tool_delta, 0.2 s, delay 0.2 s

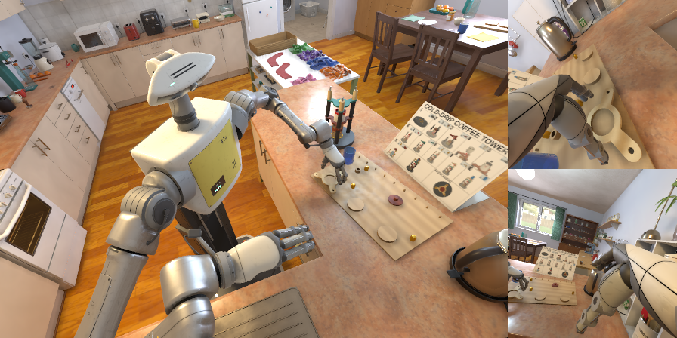R -1 511 258, 44 77 46, 85 -52 5, 104, tips 9 -10 133, 25 112 135, 7 113 135, -11 113 131. L 263 868 771, 0 100 0, -58 0 81, 104, tips 9 10 133, 26 -111 135, 7 -113 135, -11 -43 71. Base. Camera 927, -9 71 70, 99 13 0

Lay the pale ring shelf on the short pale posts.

R500500500500500500500t500500500i500500500r500500500 L500500517500500500481t502486501i500509500m500511500r500500500 B500500500
